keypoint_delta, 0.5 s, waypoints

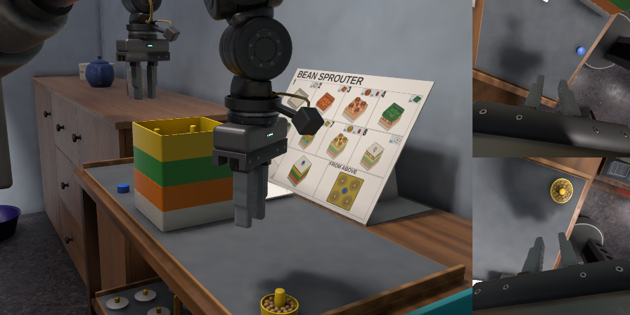R 21 220 579, 0 100 0, -52 0 -86, 25. L -205 126 1080, 0 100 0, -72 0 -69, 25. Camera 341, 0 24 97, 100 -1 0

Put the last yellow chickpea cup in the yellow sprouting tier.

R535548436502500500502500500 L500500500500500500500500500
